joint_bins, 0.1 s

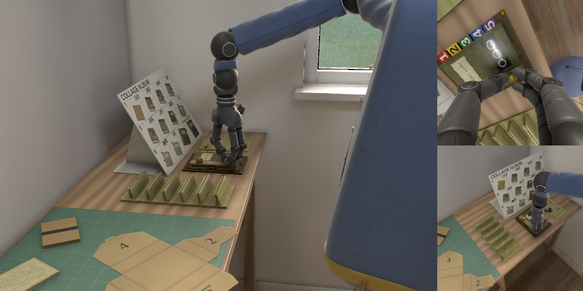R joints 106 56 -121 105 -71 2 -31, 717 -438 46, 1 -1 -100, -98 21 -1, 6, tips 0 -14 176, 15 15 177, -15 15 177. Torso joints 673. Base. Camera -86 861 654, 51 -79 -35, -85 -53 -2

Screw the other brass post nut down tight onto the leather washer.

127 128 129 128 127 127 166 0 128 128 128 128 128 128 128 128 128 129 128 128 128
